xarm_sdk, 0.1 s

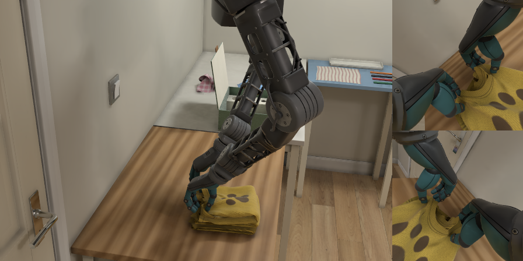R 86 -37 81, -3 0 -100, 96 27 -3, 20, tips 16 29 124, 21 64 126, 4 64 125, -12 65 122. L 94 71 80, -3 1 -100, -94 34 3, 20, tips 15 -29 124, 21 -64 125, 4 -65 125, -12 -63 121. Base. Camera 74 1349 965, 3 -90 -44, -100 -4 2
right.set_servo_cartesian([86.0, -37.2, 81.5, -178.4, -0.3, 105.6])
right.set_gripper_position(177)
right.move_thumb(15.5, 29.3, 124.4)
right.move_index(21.1, 64.2, 125.6)
right.move_middle(4.1, 64.3, 125.2)
right.move_ring(-12.5, 64.7, 122.0)
left.set_servo_cartesian([93.9, 70.9, 79.6, 178.2, -0.3, -110.1])
left.set_gripper_position(176)
left.move_thumb(15.4, -29.5, 124.1)
left.move_index(21.0, -64.1, 125.1)
left.move_middle(4.0, -64.6, 125.3)
left.move_ring(-12.3, -62.5, 121.4)
base.move(0.0, 0.0, 0.0)

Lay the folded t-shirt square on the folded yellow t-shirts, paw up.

right.set_servo_cartesian([88.9, -36.7, 82.3, -181.5, -0.1, 105.8])
right.set_gripper_position(267)
right.move_thumb(15.4, 22.5, 124.6)
right.move_index(21.1, 69.1, 125.0)
right.move_middle(4.1, 69.9, 125.2)
right.move_ring(-12.5, 70.4, 122.0)
left.set_servo_cartesian([96.0, 70.0, 80.4, 180.7, -0.5, -110.1])
left.set_gripper_position(272)
left.move_thumb(15.4, -23.2, 124.3)
left.move_index(20.4, -69.3, 125.8)
left.move_middle(4.0, -70.2, 125.2)
left.move_ring(-12.5, -70.5, 121.6)
base.move(-0.1, -0.2, 0.0)
